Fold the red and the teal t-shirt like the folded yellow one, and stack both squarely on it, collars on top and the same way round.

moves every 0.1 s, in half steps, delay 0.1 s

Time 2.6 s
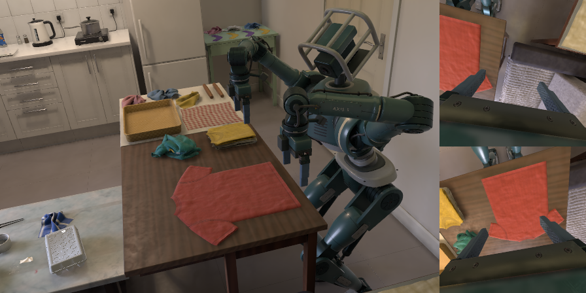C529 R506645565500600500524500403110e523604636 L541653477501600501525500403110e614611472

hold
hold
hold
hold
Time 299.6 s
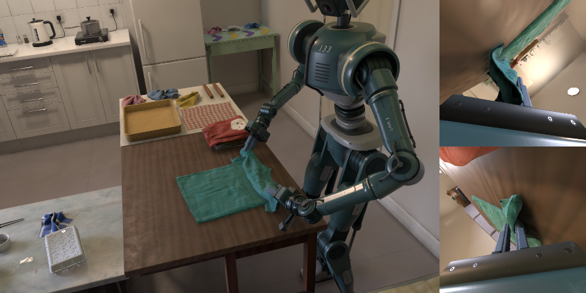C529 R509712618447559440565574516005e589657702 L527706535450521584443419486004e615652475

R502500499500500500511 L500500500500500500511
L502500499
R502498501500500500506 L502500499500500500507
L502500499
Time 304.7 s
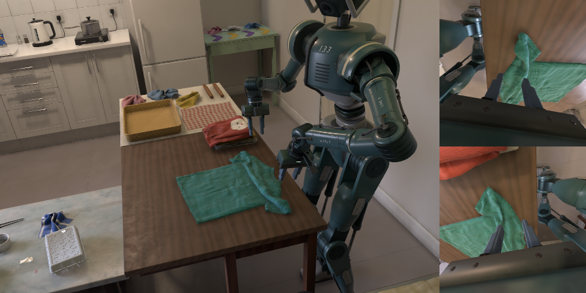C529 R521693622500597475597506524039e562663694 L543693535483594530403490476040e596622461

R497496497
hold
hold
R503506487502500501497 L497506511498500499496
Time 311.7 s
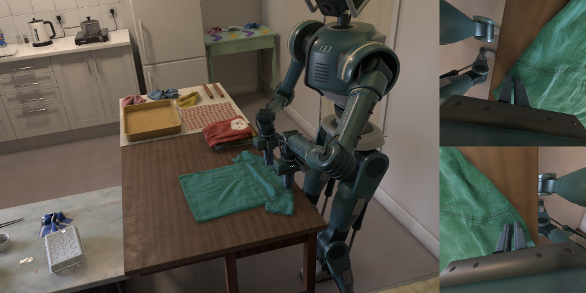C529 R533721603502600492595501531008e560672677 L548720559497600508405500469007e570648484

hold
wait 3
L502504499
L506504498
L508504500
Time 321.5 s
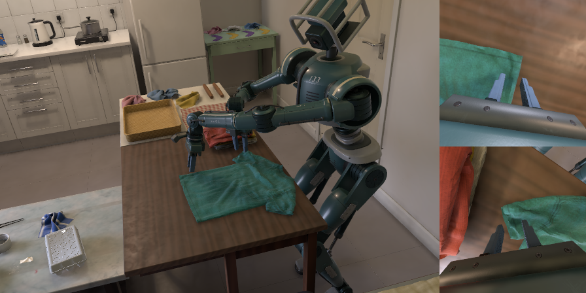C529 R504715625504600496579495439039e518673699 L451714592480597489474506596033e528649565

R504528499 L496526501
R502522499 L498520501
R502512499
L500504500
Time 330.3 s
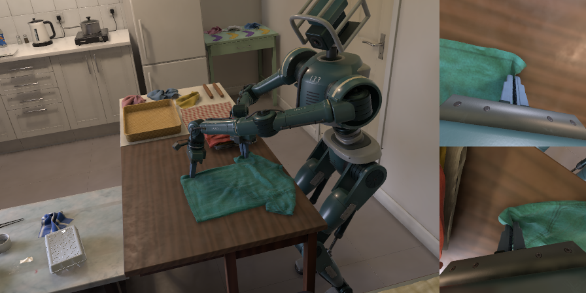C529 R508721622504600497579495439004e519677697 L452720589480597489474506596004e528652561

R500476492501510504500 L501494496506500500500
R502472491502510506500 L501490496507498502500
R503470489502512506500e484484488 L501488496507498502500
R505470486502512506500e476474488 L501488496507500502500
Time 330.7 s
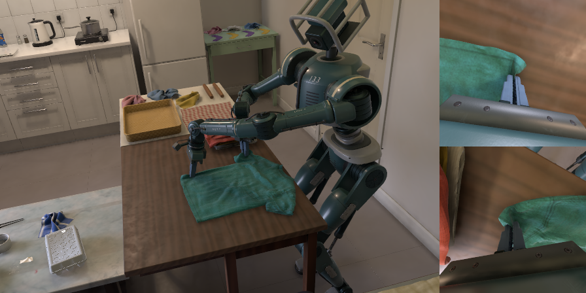C529 R508716621500600498574499433004e517675695 L452719588478597493473501596004e527651554

R505468486502514508500e473468485 L501488496507500502500
R506468484502514508500e472468481 L502488493509500502500
R507468479502516508500e470468475 L502486491509498502500
R508470477502518508500e471468469 L504488491509498502500
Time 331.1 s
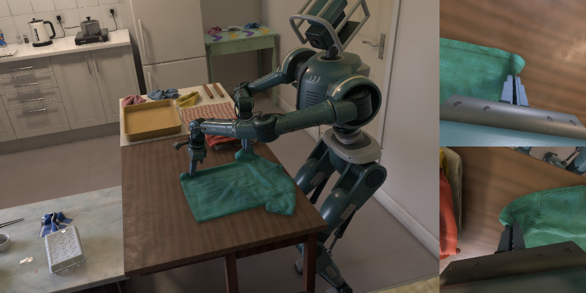C529 R510709617494600499567503426004e511668690 L452716587477597498473495596004e527650547

R508470475504518507500e469466463 L504488491511500503500
R509472473505520509500e469466455 L503488487515500502500
R510474468505522509500e471466448 L504490484518500503500
R513472463504522507500e473464439 L506492484518498503500
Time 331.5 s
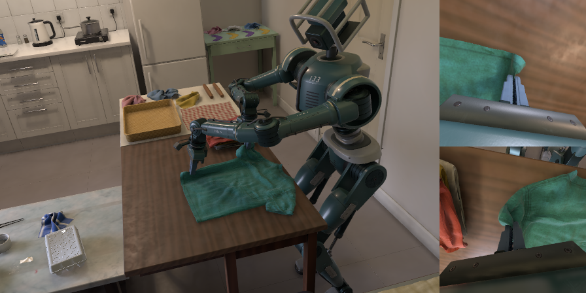C529 R511703612488599503555509417004e505661681 L453713584475597507472486595004e529651537

R514474459506522507500e475464432 L505492482518498503500
R515476456506522507500e478460427 L507492479518500503500
R515482455507524509500e482458426 L507492479518500503500
R515486455505524509500e488460427 L507496479518500503500
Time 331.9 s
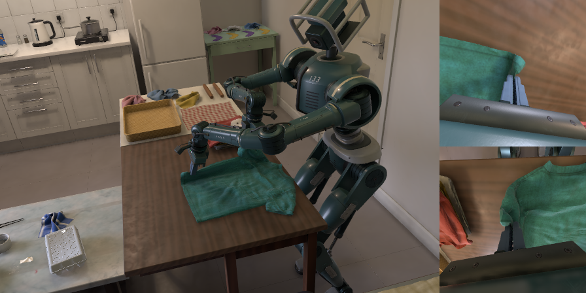C529 R514697603484598510540515410004e500653666 L454711581472594519472473592004e532653527

R515494455506522507500e494464427 L505498482520500505500
R515502455508522506500e499466428 L505500482520500505500
R516510452508522506500e504468424 L505502482522500504500
R516516454508520506500e508472429 L505506482522502504500
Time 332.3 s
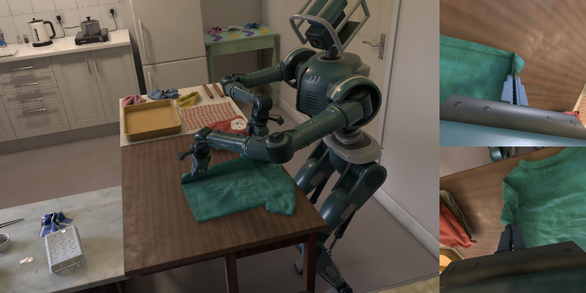C529 R518696593480596518523522405004e499645650 L455711577469590532473459587004e536656518

R515520456507520504500e511476435 L506508484522502504500
R514522459507520504500e514476438 L506508484520500505500
R511522464507518504500e517480441 L506506484519500503500
R510522468508516506500e520480443 L505508486519502503500
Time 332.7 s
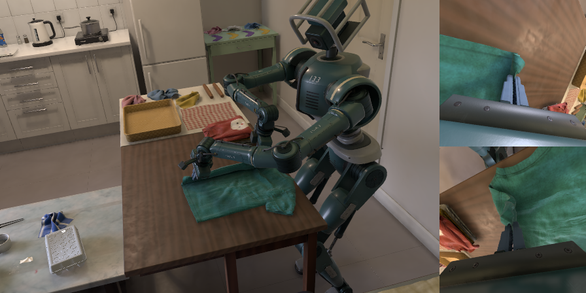C529 R521701584480594527508529405004e503640636 L457712573467582546475446580004e542661512

R509524473507514504500e520496451 L505510488518502503500
R508526475507514502500e519508457 L503510489518502503500
R507526479507512502500e519518464 L504508491516502504500
R505528482507510502500e518518468 L504510491515502502500
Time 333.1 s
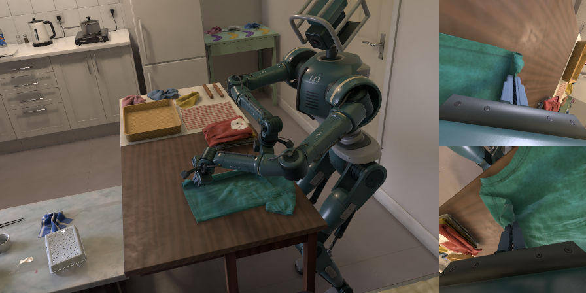C529 R522706578481592534496534406004e507641627 L458714570466575557478435572004e546666509

R506526484506508500500e517520472 L502506491513502503500
R505526486506508500500 L502510491511502503500
R504524491505508503500 L502508493511500503500
R502520491505506503500 L503508495511500501500
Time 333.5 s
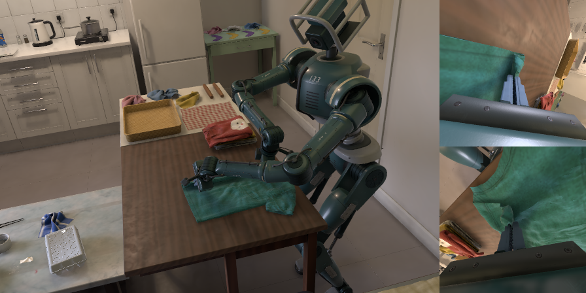C529 R523712575483590540490539409004e510645621 L458716569465568564480428566004e548670509

R503512495
L500502500
hold
hold
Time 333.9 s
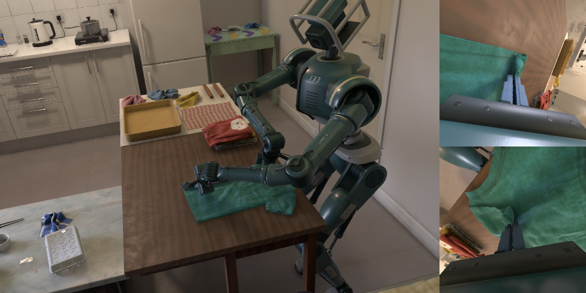C529 R524714574483589542488541409004e511646620 L458716568465566566480425563004e549671509

hold
R500502494 L503500495504502501500
R503506487501500502500 L503500489509502502500
R506508484501500504500 L504502484511502501500
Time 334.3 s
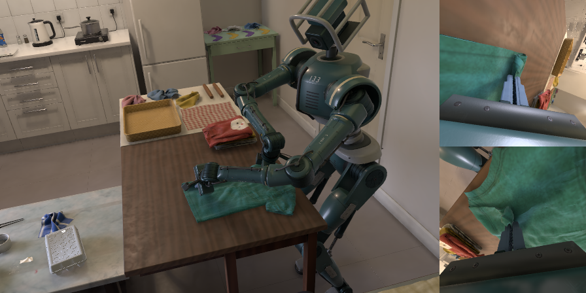C529 R524714573482589542488541409004e512647619 L459716567465564569481423561004e550672509

R506508486499498504500 L505502486511502501500
R502506491
R501502496501500502500
L500500500
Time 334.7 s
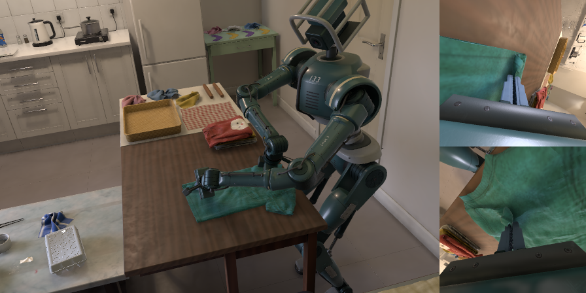C529 R525716571480588542487540409004e514647616 L459716565465560572482420558004e551673509

hold
L500500500502500499500
L500500500502500499509
hold
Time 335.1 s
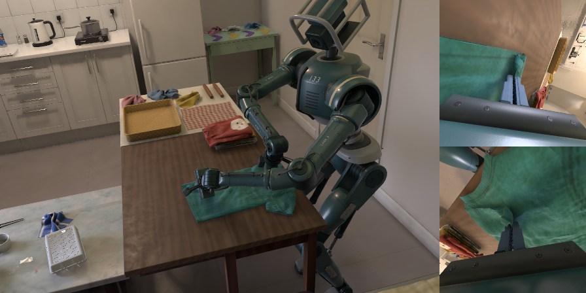C529 R525716571480588543487541410004e514647616 L459716565465560572482420557005e551673509

R500500500500500500504 L501500502500500500510
L500498500500500500504
R500500500500500500504
L501498498
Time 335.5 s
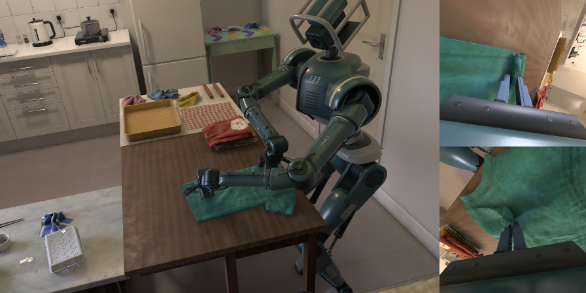C529 R525716571480588543487541410010e514647616 L459716565465560572482420557007e551673509

L502498499500500500503
hold
R501500498500500500505 L500500500500500500505
hold
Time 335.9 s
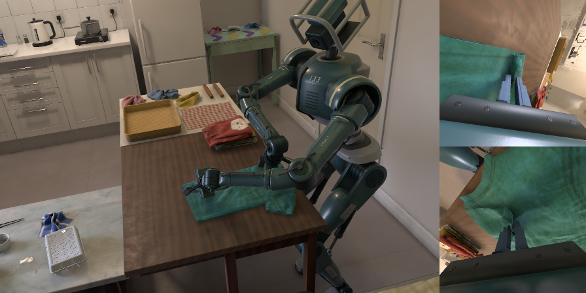C529 R525715571480588542487541410015e514647616 L459716565465560572482420557015e551673508

R501498498500500500504 L499498498500500500504
R499498498498500501500 L501498498498500501500
R498498494496498499500 L503496495
R499498488494498500500 L502496491498500499500
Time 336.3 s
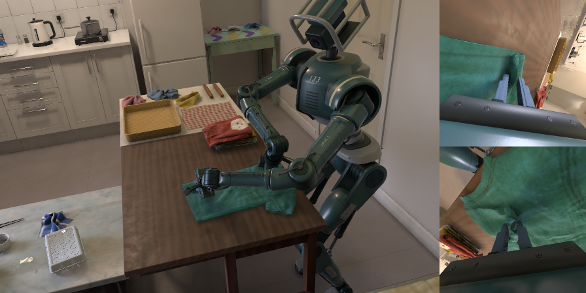C529 R525715570480589541488539409019e514647616 L460715565465560572482420558019e551673508

R497496482492498500500 L502496485498500499500
R496496478492496502500 L505498480496500499500
R496494478490496503504 L506496478495500497504
R499492482488494501500 L508494475493500496500
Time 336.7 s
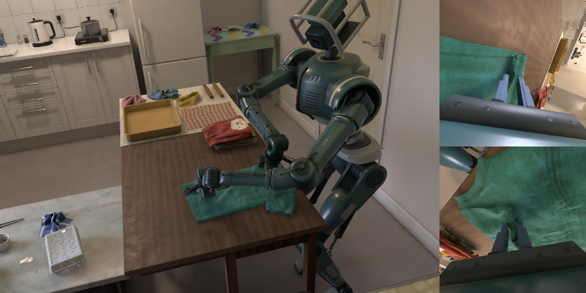C529 R524714566478591535489534406021e515646616 L461715561466563570481422560021e552672506

R497488490487494499504 L510490475489500497504
R493480496487492497500 L511482472484500494500
R489472499485492498500 L515476471479502493500e499460475
R488466501485490498500 L520470468477502492500
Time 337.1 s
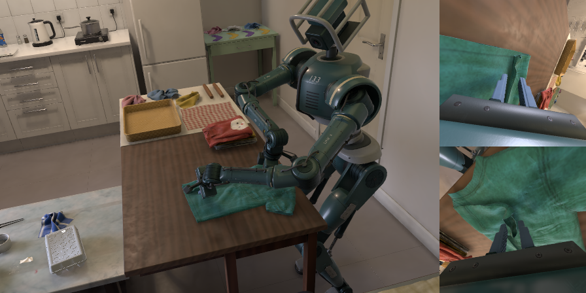C529 R523710564477594525495524403025e511643620 L463711555469571563479431569025e553666501

R486462502483490498504 L524468466477500492503
R484464502485490498500e477474537 L524468466479500491500
R480466503485490498500e479476537 L525470468479500491500
R480472503489490499500e482482534 L527474470480492489500
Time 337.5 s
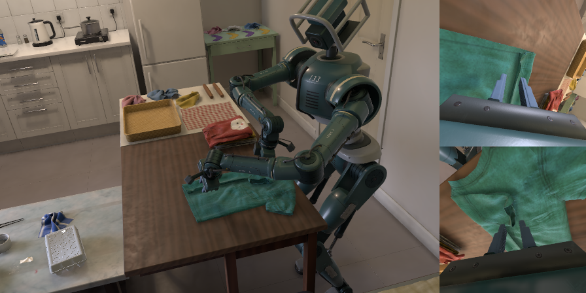C529 R519702565477597512503512401029e506638628 L468705548473582550475444579028e554657496

R479476508491490498500e485486529 L528478472480484489503
R477478515493490498500 L528478472482480488500
R475478521495490497503 L528478474482478488500
R474480526495490497500 L530480473484478488500
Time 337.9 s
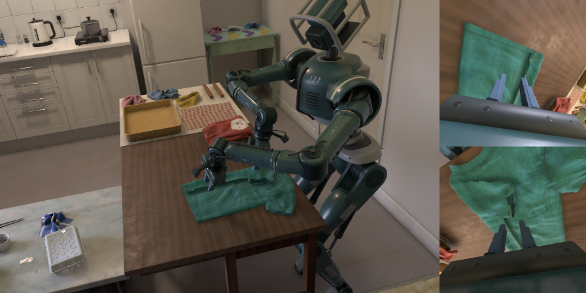C529 R514697567478597504511507401030e503636635 L474700542475591534459458581031e556652492

R472484528496490499500 L530484475484480488500
R471486531496490499500 L531486477484480488500
R472486533498492499500 L530486479487482489503
R474488532498494499500 L528488480487482491500
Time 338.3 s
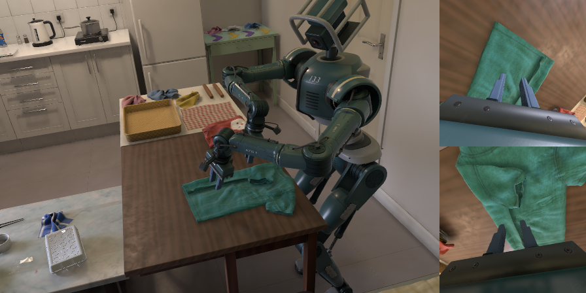C529 R509694574479598500518504402032e500634646 L481697537479596520444471578033e558648489

R475490532498494499500 L526490480487484491500
R475492532498492499503 L524490483489486491500e503482495
R477492529498494499500 L524490483492488492500e503482495
R478494525498494499500 L523492485492488494500
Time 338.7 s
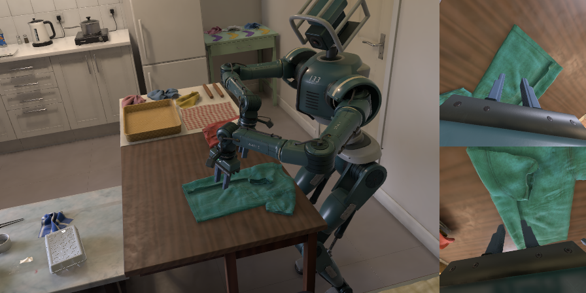C529 R503692581480598497522501403035e498633655 L486694533483598510435481573034e560644488

R483496521498496499500 L518496489492490494500
R491498513498498501500 L509496493
hold
L500500500
